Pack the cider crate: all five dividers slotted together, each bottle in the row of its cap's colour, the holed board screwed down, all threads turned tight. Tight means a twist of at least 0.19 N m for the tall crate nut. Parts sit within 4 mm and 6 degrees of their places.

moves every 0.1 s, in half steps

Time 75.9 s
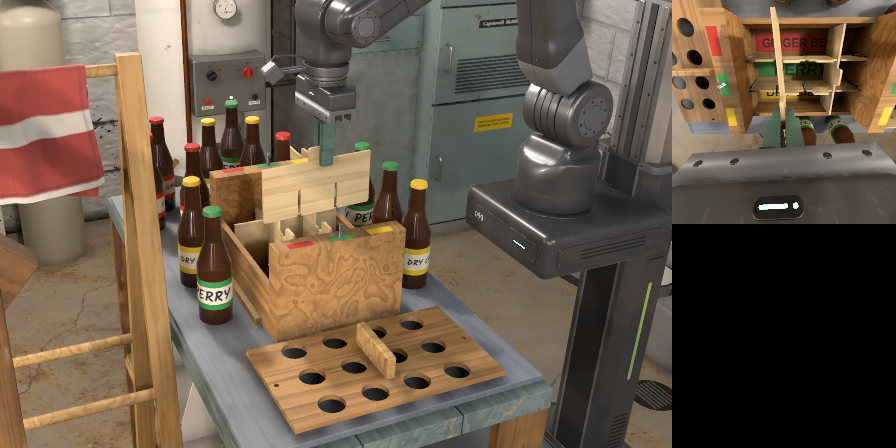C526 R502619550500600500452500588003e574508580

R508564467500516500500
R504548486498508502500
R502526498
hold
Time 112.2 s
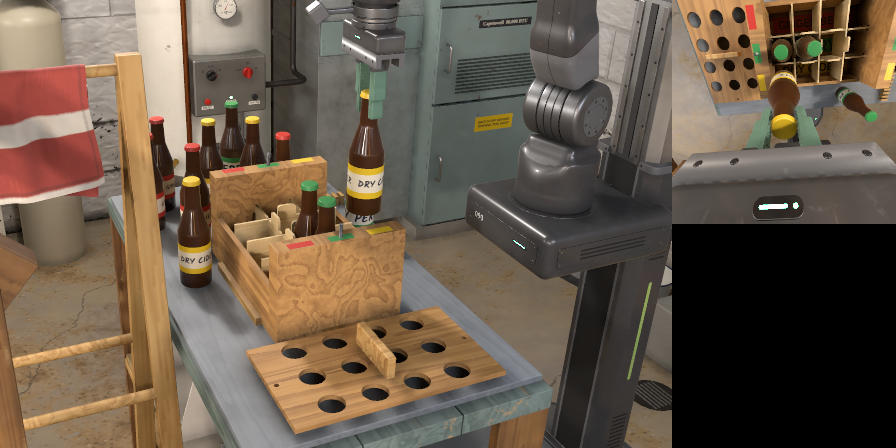C526 R518594545500600500457500590029e593502589

hold
R502520502
R502546502
R500566502
R500576502
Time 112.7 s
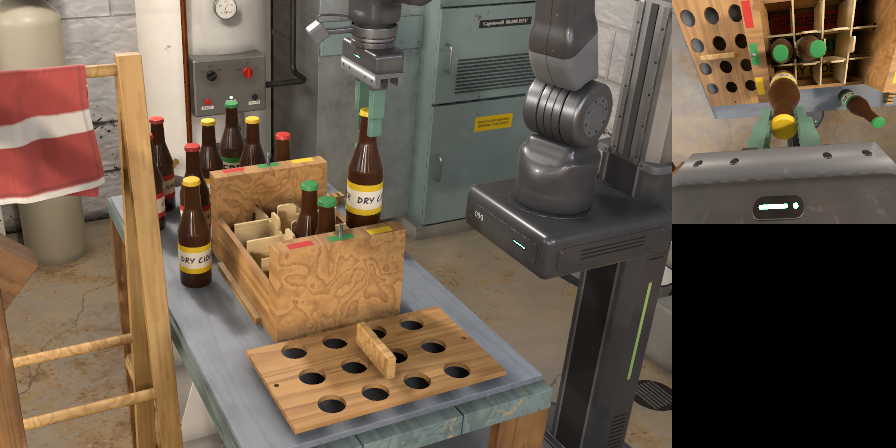C526 R518601546500600500457500590029e590502587

R502582502
R504580502
R502580502
R502578500
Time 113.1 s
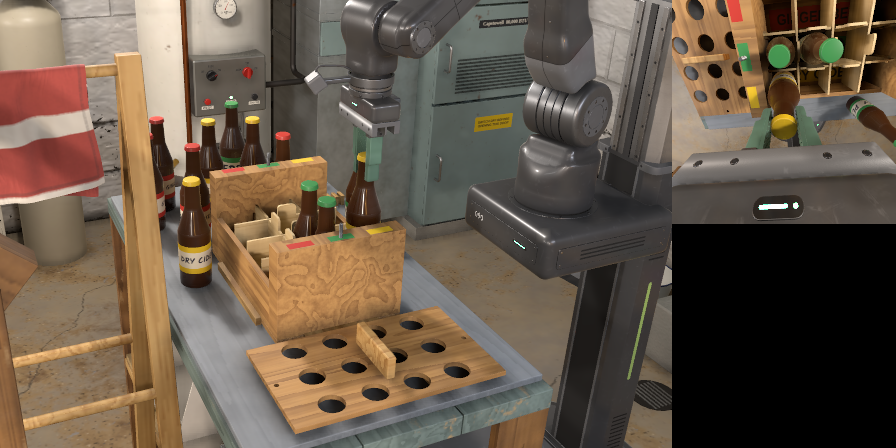C526 R518621546500600500457500590029e583505580

R502566500
R504548502
R502532502
R502522502
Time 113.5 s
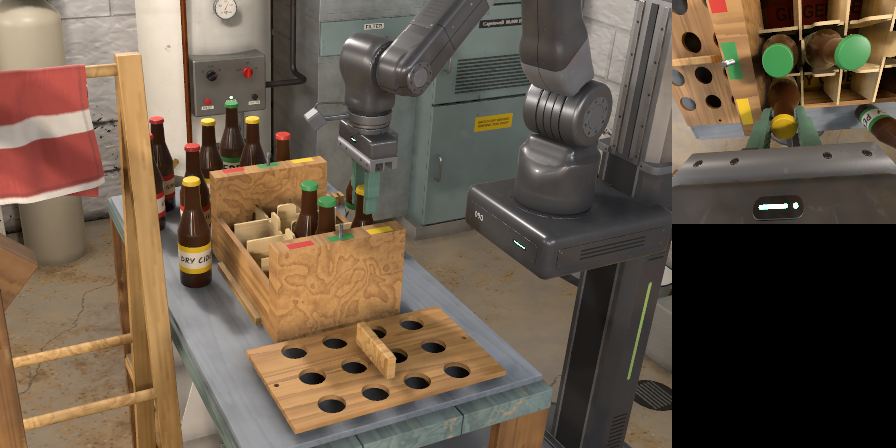C526 R518633546500600500457500590029e576509575

R502510502
hold
hold
R502500502500500500519
hold
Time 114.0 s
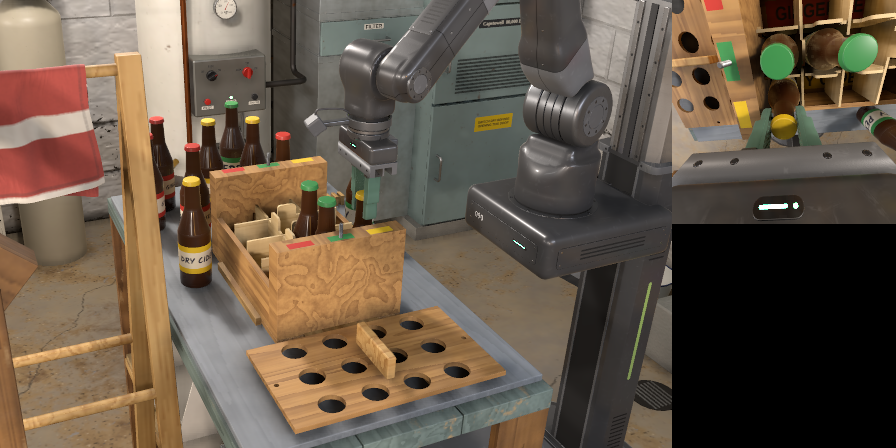C526 R518635546500600500457500590029e576509574

hold
hold
hold
hold
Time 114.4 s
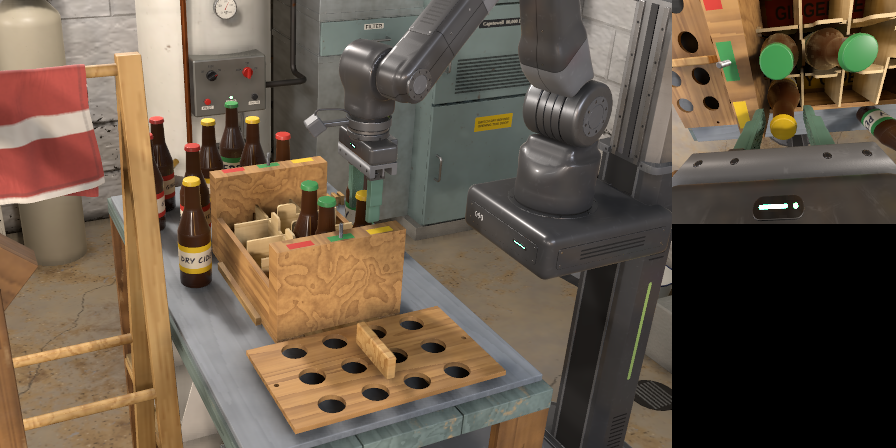C526 R518635546500600500457500590048e575509574

R502488502
R502466502
R501440508
R503420521
